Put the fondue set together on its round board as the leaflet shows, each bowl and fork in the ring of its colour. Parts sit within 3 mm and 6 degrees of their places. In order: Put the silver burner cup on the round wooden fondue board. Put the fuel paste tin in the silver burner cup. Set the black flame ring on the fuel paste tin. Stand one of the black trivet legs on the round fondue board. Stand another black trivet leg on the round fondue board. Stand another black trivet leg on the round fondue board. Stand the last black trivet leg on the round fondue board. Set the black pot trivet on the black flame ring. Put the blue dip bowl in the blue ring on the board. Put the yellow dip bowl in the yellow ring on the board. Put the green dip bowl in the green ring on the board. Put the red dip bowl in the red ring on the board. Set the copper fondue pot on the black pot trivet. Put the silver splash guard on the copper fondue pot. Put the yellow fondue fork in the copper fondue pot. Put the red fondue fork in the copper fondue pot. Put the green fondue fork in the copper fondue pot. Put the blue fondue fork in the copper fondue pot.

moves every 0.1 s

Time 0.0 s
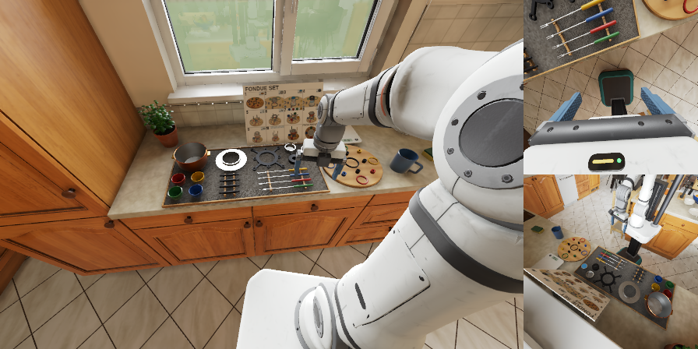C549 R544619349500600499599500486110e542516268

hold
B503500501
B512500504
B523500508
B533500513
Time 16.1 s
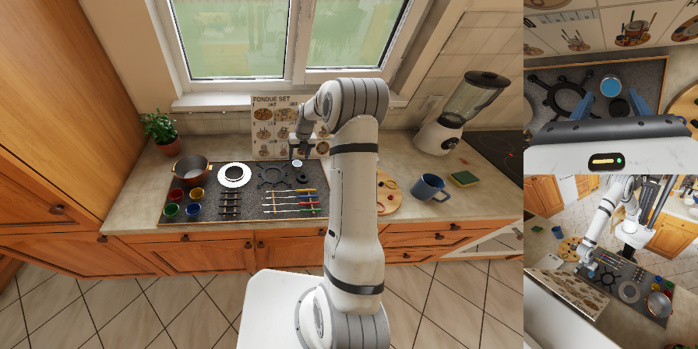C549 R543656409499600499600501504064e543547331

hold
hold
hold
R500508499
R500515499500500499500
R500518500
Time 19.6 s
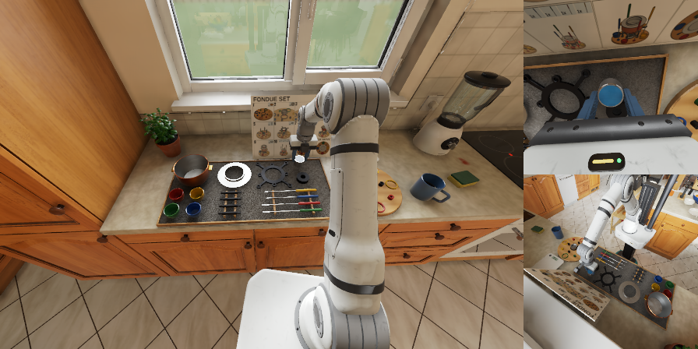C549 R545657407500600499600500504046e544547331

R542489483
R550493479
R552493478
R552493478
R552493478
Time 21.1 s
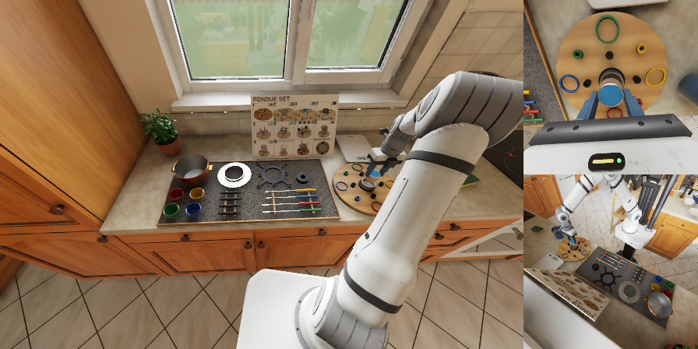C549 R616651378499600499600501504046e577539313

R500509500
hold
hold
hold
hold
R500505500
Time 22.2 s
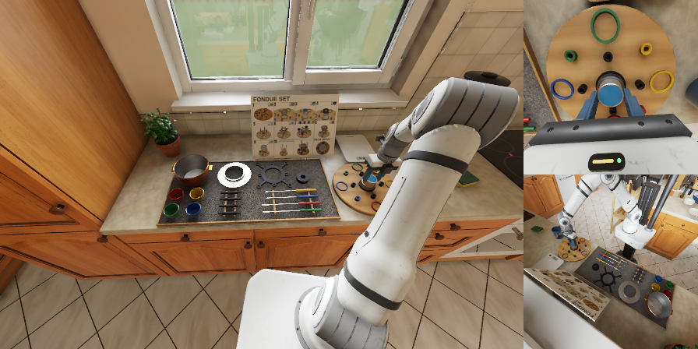C549 R617658378499600499600501504046e579543316

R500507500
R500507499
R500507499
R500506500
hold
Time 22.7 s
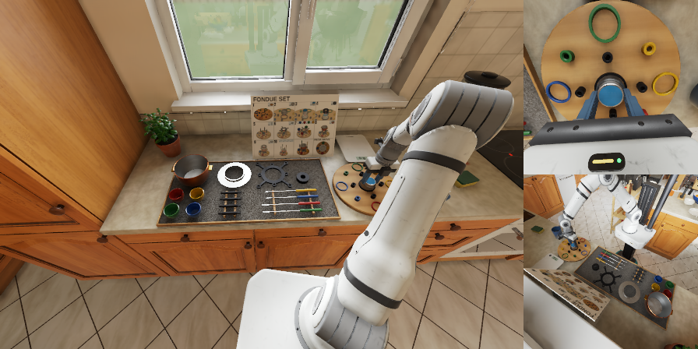C549 R617662378499600499600501504046e579544317

hold
hold
R500501500500500500514
hold
hold
hold
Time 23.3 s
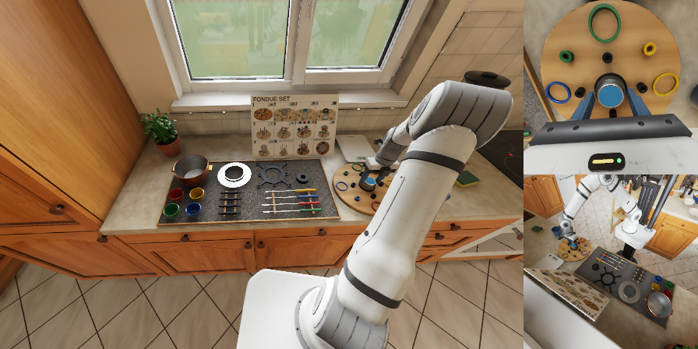C549 R617662378500600499600500504060e580544318

hold
hold
R499486500500500500515
R495475501
R478475504
R459486507
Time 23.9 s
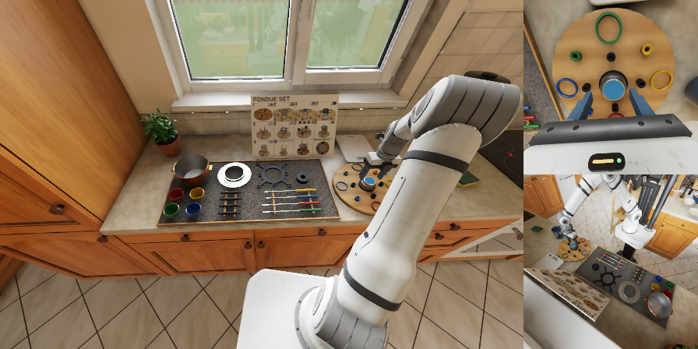C549 R613655379500600500600500504072e576540315

R446495510
R443500510
R443501510
R442502510
R442502510
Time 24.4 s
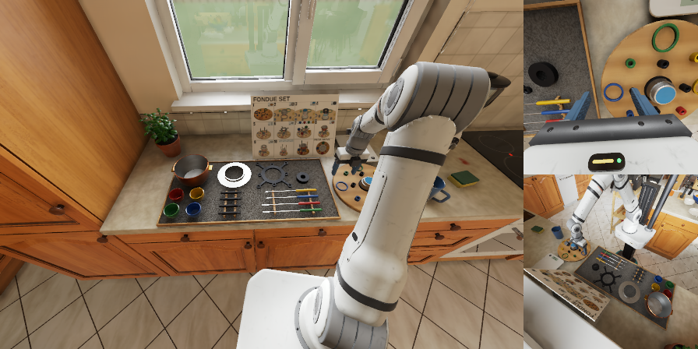C549 R584654384500600499600500504075e562536316

R442502510
R442502510
R443502510
R448503509
R456504508
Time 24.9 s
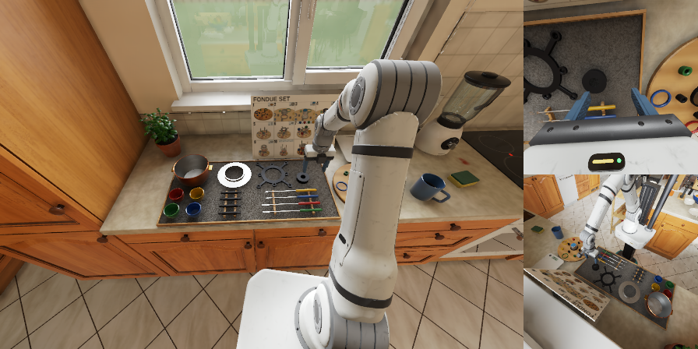C549 R555655389500600499600500504075e548536319

R473508505
R489512502
R498510500
R500504500500500501500
hold
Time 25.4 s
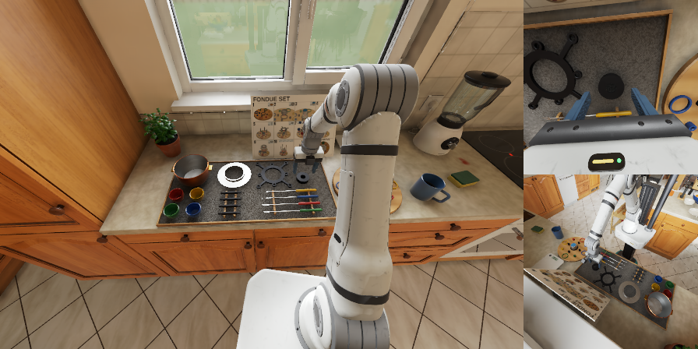C549 R547659390500600499600500504075e545539322

hold
hold
R500506499
R500512498
R501515499501500501500
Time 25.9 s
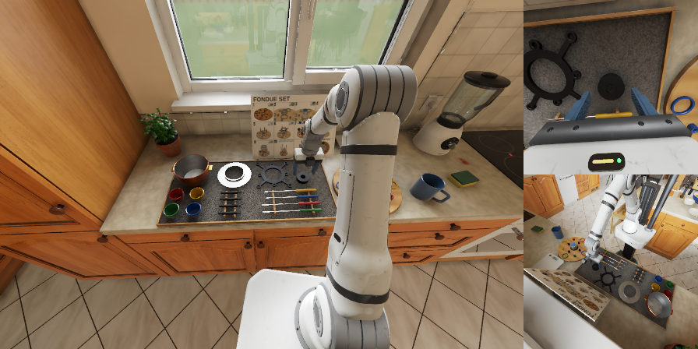C549 R548662390499600499600501504075e545539323

R500514500
R500513500
R500512499
R500511500
R500509500
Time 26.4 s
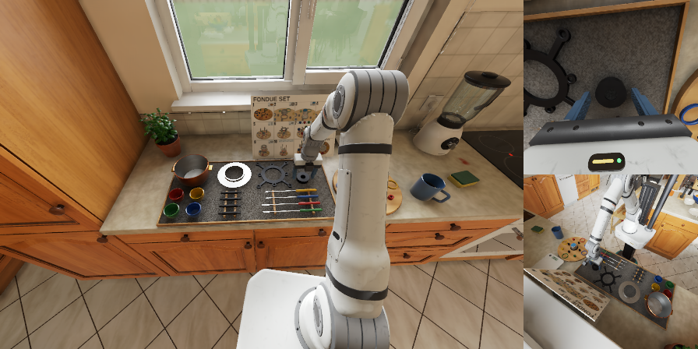C549 R548669390499600500600501504075e546542326

R500505500
hold
hold
R500500500500500500460
R500500500500500500460
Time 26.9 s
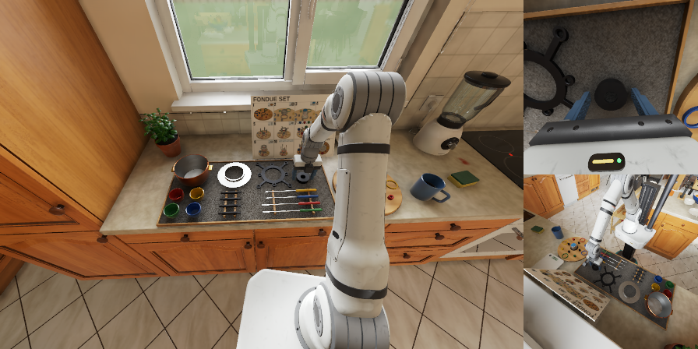C549 R548670390499600500600501504071e546543327

R500500500500500500460
R500499499500500500460
R500499499500500500460
R500499500500500500490
R500500500500500500490
R500500500500500500490
hold
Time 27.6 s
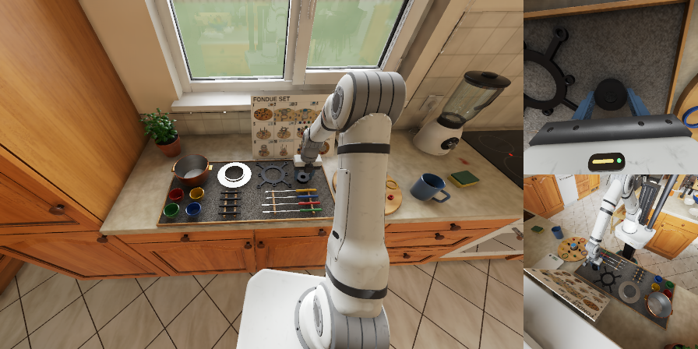C549 R548670390499600500600501504057e546543327

hold
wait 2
R500490500
R501479500
R507474499
R515476497
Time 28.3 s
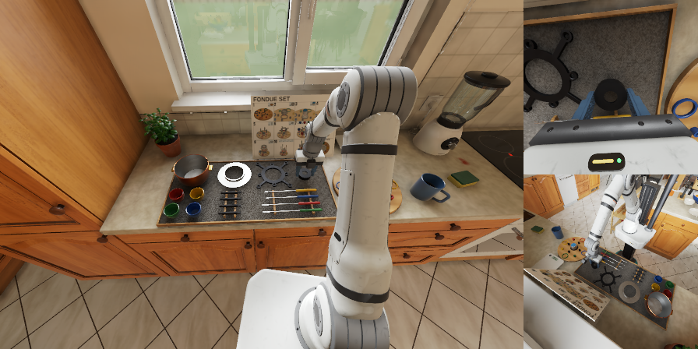C549 R550662390499600500600501504057e546540324

R531481495
R546486492
R555490490
R556491490
R556490490
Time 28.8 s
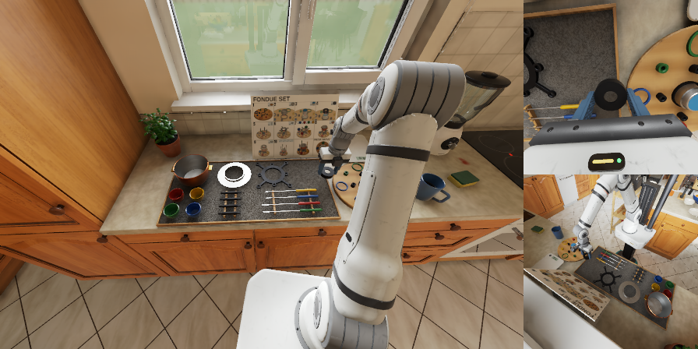C549 R574656385498600500600502504057e557536318

R556490490
R556490490
R556491490
R556490491
R555492490
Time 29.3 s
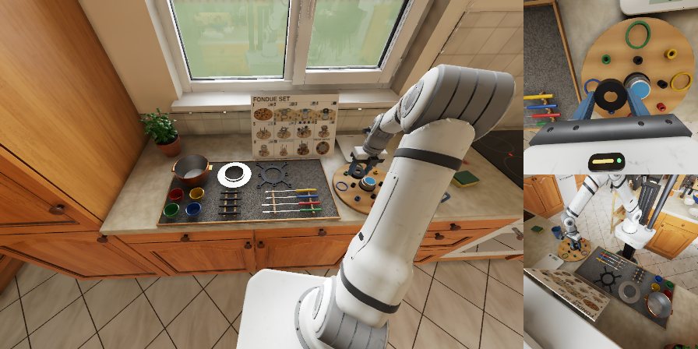C549 R603650380498600500600502504057e570537314

R548498492
R537505493
R521510497
R507513499
R501509500
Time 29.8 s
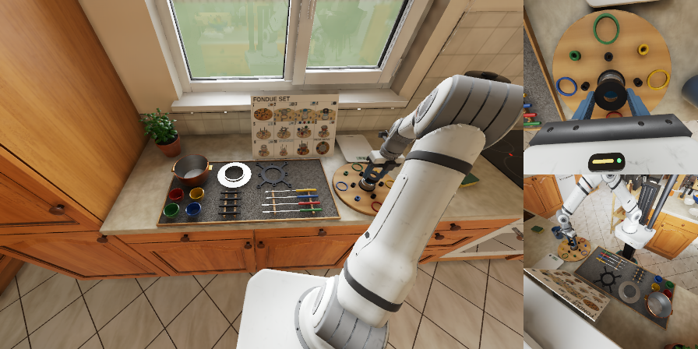C549 R616654378498600500600502504057e578541314

hold
hold
hold
hold
R500505499
R500509498
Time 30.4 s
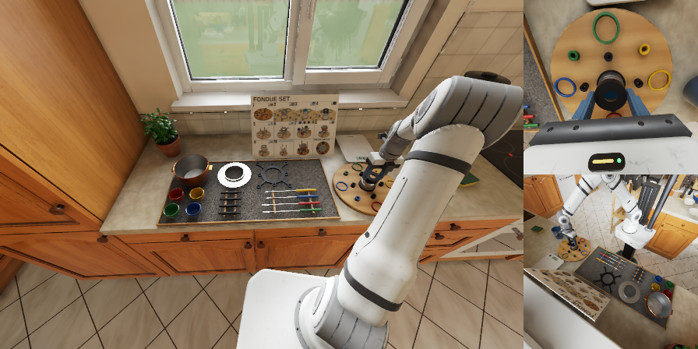C549 R617656378498600500600502504057e578541315

R500510499
R500508500
R500507500
R500507500
R500506500
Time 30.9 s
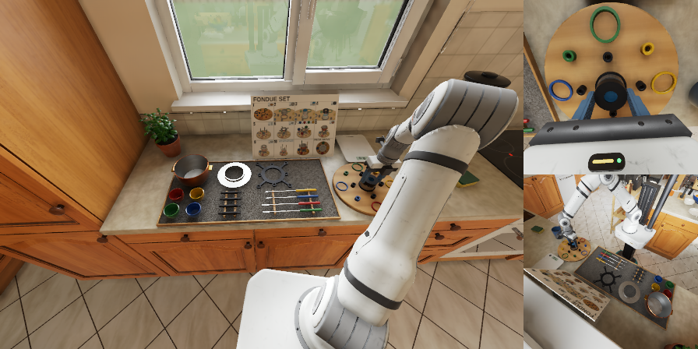C549 R617660378498600500600502504057e579543316

R500504499
R500502499
hold
hold
R500500500500500500513
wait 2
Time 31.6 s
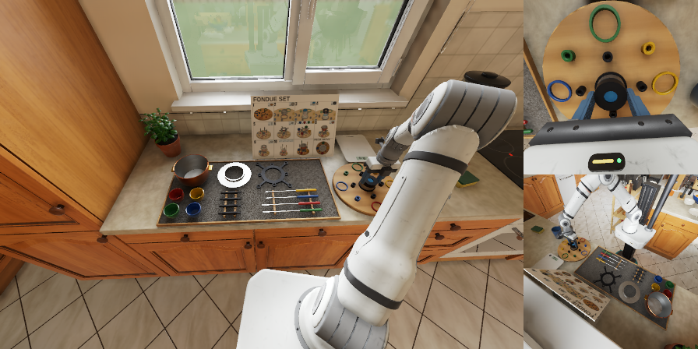C549 R617661378498600500600502504057e580544317

hold
hold
R500500500
R500496500
R500488500
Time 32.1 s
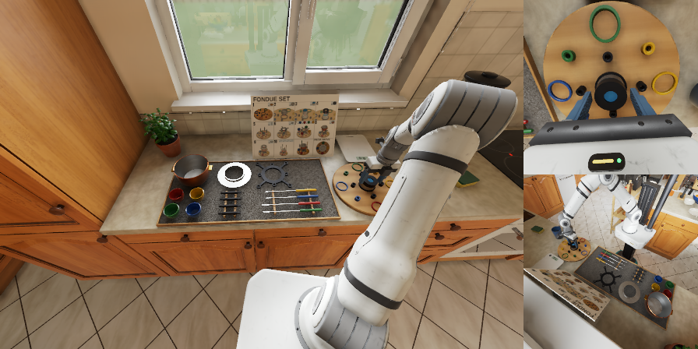C549 R616660378498600500600502504070e579544317

R500483500
R500484500
R500490500
hold
hold
hold
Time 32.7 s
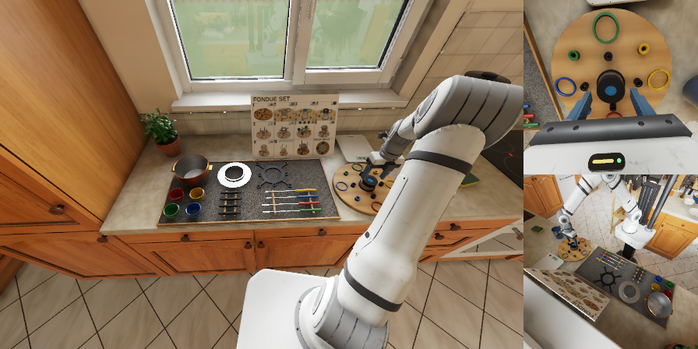C549 R617655378498600500600502504070e578541314

R493490498499502501460
R483483497498504502460
R465486495496509504460
R449497492493514506461
R441502492492517506500
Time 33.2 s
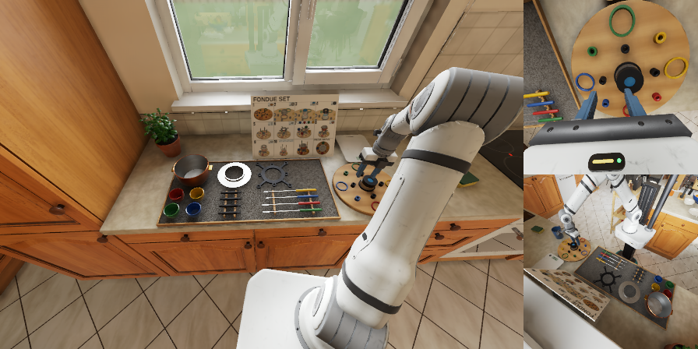C549 R603650376493600495599507491045e572537313

R440502491492517507500
R440502491493517507500
R440502492493517507500
R440502492492516507500
R440502492492516508500
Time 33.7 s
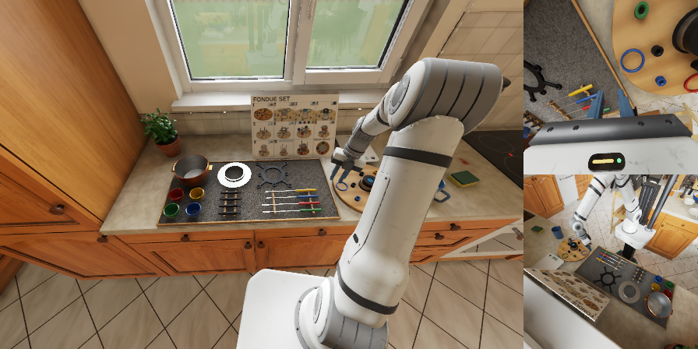C549 R572651371479597485591514460024e562534313

R440502492493517508500
R439502492493517508500
R439501492493517507500
R440502493492517507500
R440502493492517508500
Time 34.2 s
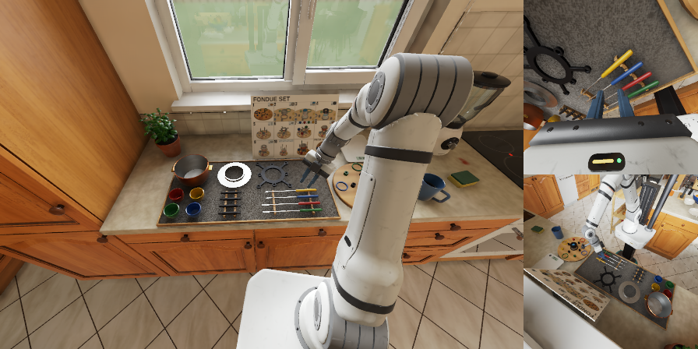C549 R541652367463591482573516433024e552533314

R440502493493517508500
R440501494493517508500
R439501493493517507500
R440501494493517507500
R440501494493517508500
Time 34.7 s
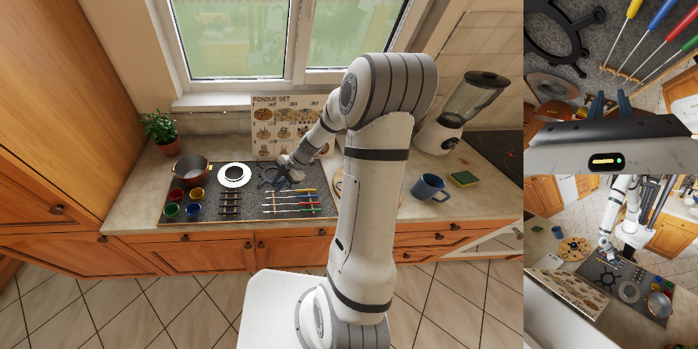C549 R510653363447583483547513413024e542533314

R440501494493517508500
R440501494493517507500
R440501494493517507500
R441501495493517508500
R446502495493516507500
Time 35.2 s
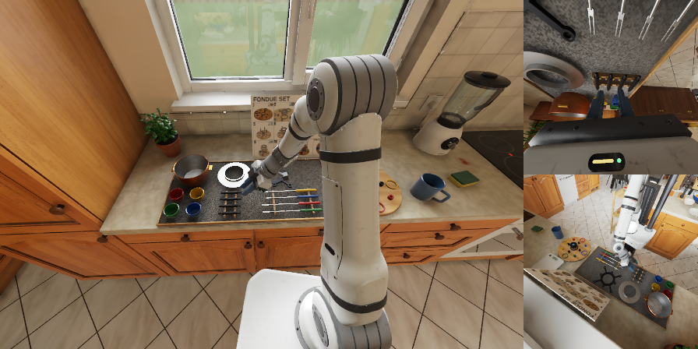C549 R479654360433574491518504402024e530534315

R455504496494513506500
R472508498497508504500
R489511500499504502500
R499509501
hold
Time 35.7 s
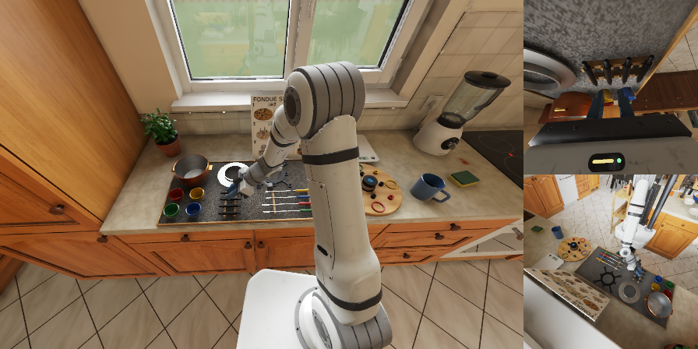C549 R466658359429570496504499400024e523537317

hold
hold
hold
R501508500
R502516500501500499500
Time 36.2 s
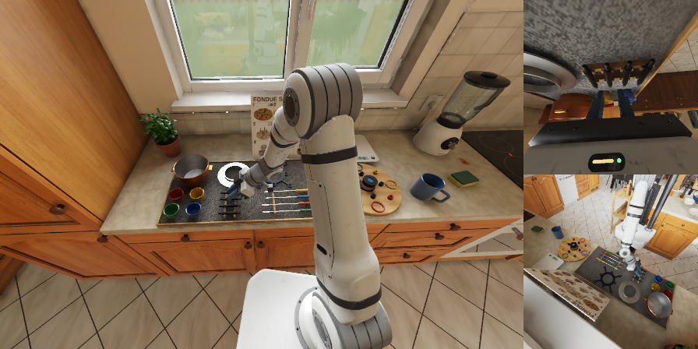C549 R466660359429570496505499400024e523538318

R502519501
R501516500
R500513500
R500511500
R500507500
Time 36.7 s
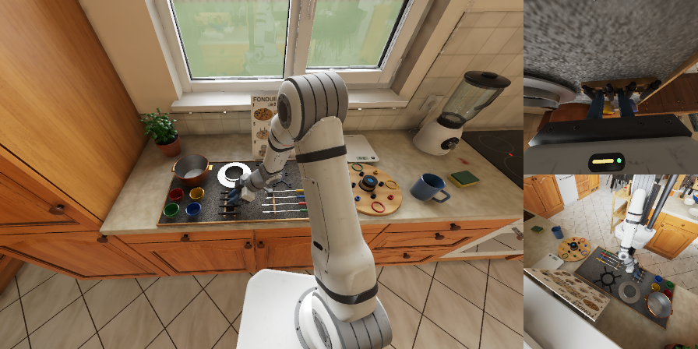C549 R467668359429570497505500400024e521542323

hold
hold
hold
hold
R500499500500500500476
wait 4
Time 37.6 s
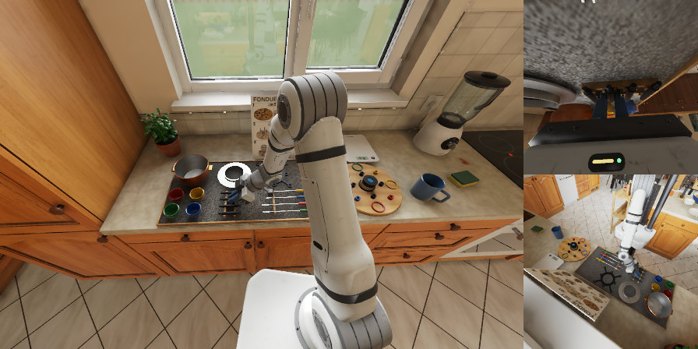C549 R467668359429570497504500400011e521543323

hold
hold
hold
R500490499
R501480500
R504473500500500499500
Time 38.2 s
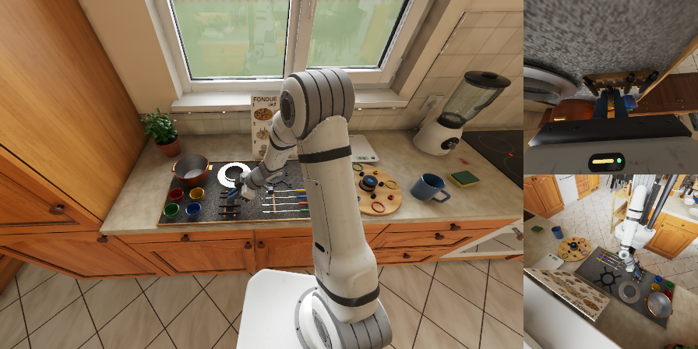C549 R467662359429571497504500400010e522540321

R510471501500500497500
R524469503500500492500
R537467504500500488500
R547468505501500485500
R552472507501500484500
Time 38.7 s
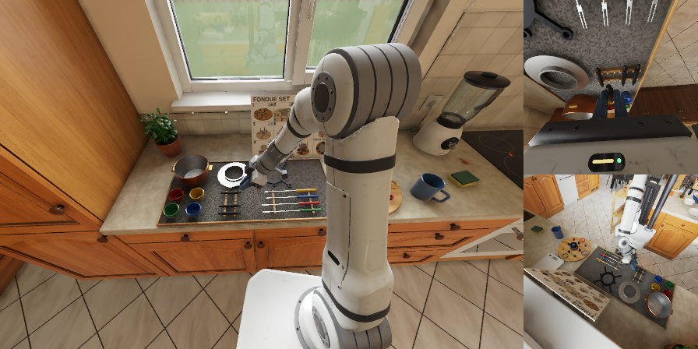C549 R484647361443582498504500400011e530528306

R556480507501500483500
R558487507500500483500
R560494508500500483500
R561499508501500483500
R562502508501500483500
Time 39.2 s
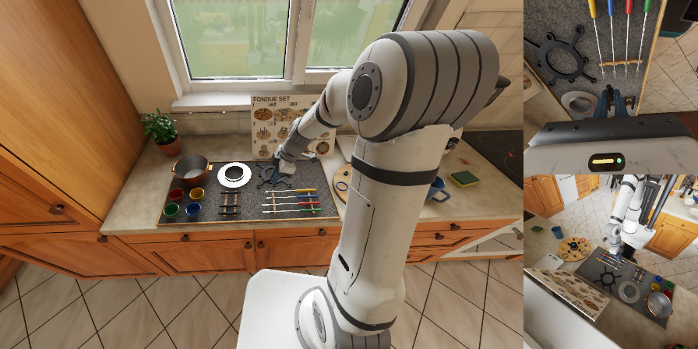C549 R514642365469595499504500400011e538524297

R562501507501500483500
R562501508500500483500
R562501508500500484500
R562501507501500484500
R562500507501500483500
